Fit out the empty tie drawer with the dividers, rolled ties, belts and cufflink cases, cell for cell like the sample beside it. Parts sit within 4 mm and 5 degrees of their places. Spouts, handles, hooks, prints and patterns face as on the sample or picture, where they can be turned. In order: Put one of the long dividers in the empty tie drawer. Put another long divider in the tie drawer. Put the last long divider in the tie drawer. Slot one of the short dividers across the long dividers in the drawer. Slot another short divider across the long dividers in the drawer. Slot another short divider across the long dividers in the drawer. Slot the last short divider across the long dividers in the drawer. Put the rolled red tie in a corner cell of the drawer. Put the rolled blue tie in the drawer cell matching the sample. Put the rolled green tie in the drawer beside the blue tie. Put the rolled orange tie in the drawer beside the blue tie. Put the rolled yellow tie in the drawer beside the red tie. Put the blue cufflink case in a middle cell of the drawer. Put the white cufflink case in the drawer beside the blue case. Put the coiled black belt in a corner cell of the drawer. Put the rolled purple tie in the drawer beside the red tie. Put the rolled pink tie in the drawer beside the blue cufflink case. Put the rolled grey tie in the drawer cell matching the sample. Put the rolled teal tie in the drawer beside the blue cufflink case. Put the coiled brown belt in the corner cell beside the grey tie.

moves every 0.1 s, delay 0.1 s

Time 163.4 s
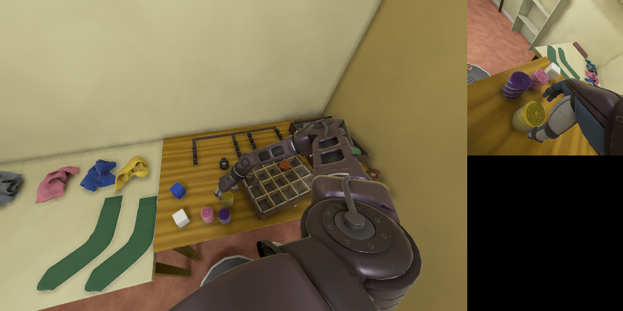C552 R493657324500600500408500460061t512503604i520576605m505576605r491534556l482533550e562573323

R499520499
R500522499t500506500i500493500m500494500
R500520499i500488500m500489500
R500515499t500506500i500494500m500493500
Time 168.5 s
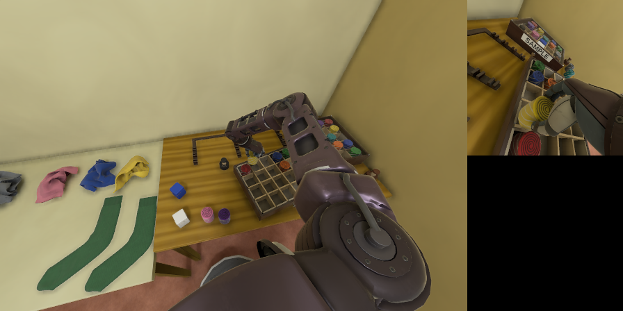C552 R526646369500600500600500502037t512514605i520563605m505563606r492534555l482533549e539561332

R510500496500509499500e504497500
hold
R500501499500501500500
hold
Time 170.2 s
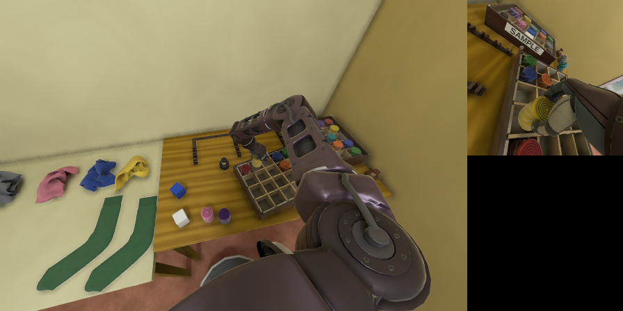C552 R529650368500600500600500490037t512514605i520563605m505563606r492534555l482533549e538563332

R500528499
R500521499
R499514499
R499508499t500499500i500502500m500502500l500500501
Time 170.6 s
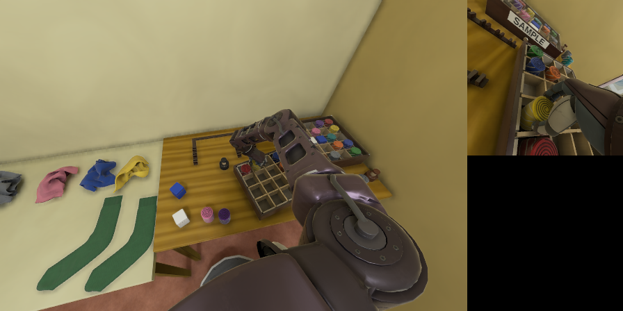C552 R530661368500600500600500490037t512514605i520563605m505563606r492534555l482533549e534572330

Rt500494500i500508500m501507500
Rt500491500i500511500m500510500r500500501
Rt500492500m500509500
Rt500492500i500507500
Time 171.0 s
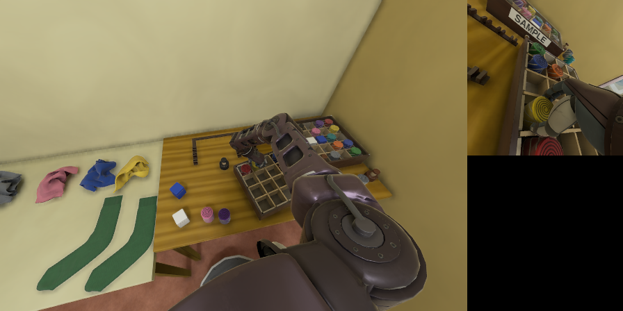C552 R529663368500600500600500490046t513511605i520568605m505569606r492534555l482533550e533574330

Rt499491500i500508500
Rt500496500i500509500
R501498499t500500499
R502492499t500502500i501509499
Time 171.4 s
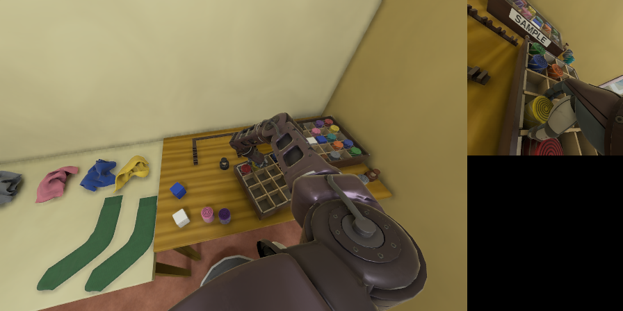C552 R529663368500600500600500490058t512502605i519570606m505575606r492534556l482533550e533574330

R502482499i501505499e508480506
R500472499i500498500
R499465499i500496500
R499462499
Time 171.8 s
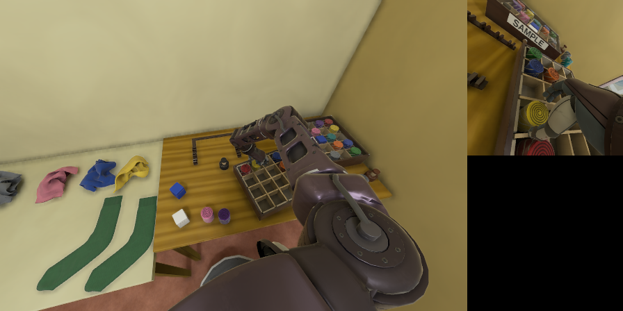C552 R530656368500600500600500490060t513504605i520578605m505575606r492534556l482533550e536568331

R499466499e512471503
R499475499e505474502
R499485499
R499493499
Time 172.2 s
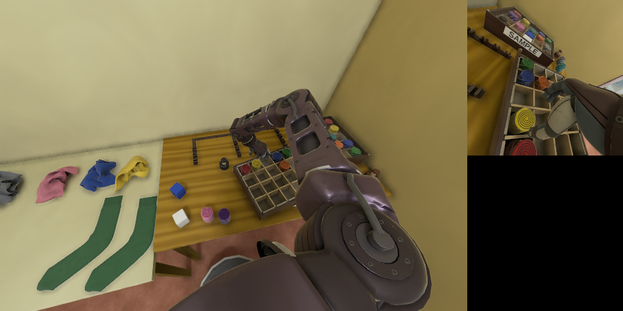C552 R529644368500600500600500490058t512504605i520575605m505575606r492534556l482533550e540558332

hold
hold
R500501499
hold
R496502499499498501500
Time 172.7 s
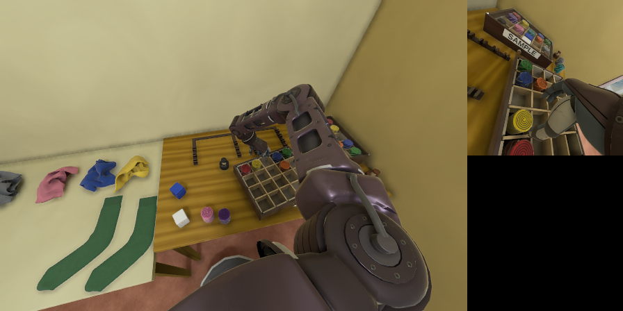C552 R529642368500600500600500490058t512504605i520575605m505575606r492534556l482533550e540556332

R487505498497491502500
R474509497494481505500e495503500
R459513494492471507500e492508500
R446516490490461509500e489512500
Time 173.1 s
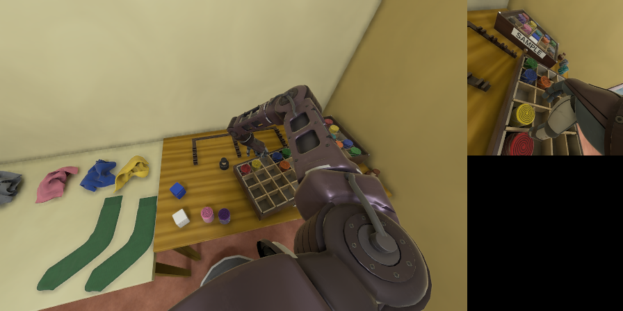C552 R525643367497600496600503502058t512504605i520575605m505575606r492534556l482533550e539557332

R434517485488452511500e488517499
R423516480487444512500e485519498
R417514474489438512500e485521496
R412510468492434513500e483523495
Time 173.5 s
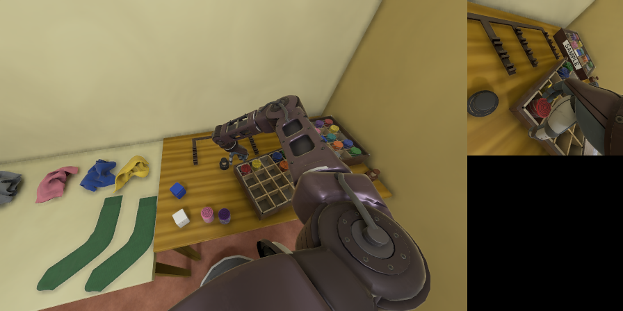C552 R500649362493597476580520557058t512504605i520575605m505575606r492534556l482533550e533564332

R412503464496433513500e485525493
R414497462501434514500e486526492
R420490463506438513500e486524491
R428485466510443513500e487522491
